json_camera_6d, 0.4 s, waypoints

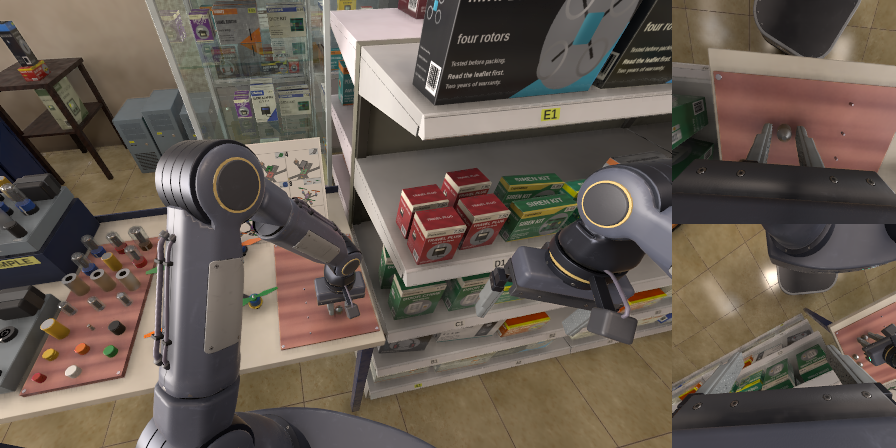R 275 134 423, 0 70 71, -97 -16 16, 110. L 8 216 746, 0 69 72, -98 14 -14, 31. Base. Camera 701, 0 -70 -72
{"right": {"position": [0.275, 0.134, 0.423], "rotation": [-0.226, 0.696, -0.681, -0.974, -0.162, 0.158], "gripper": 0.110}, "left": {"position": [0.008, 0.216, 0.746], "rotation": [0.195, 0.706, -0.681, -0.981, 0.138, -0.138], "gripper": 0.031}, "base": [0.000, 0.000, 0.000]}

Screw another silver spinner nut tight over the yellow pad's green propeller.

{"right": {"position": [0.276, 0.134, 0.423], "rotation": [-0.226, 0.697, -0.680, -0.974, -0.161, 0.158], "gripper": 0.110}, "left": {"position": [0.008, 0.216, 0.746], "rotation": [0.195, 0.706, -0.681, -0.981, 0.139, -0.136], "gripper": 0.000}, "base": [0.000, 0.000, 0.000]}
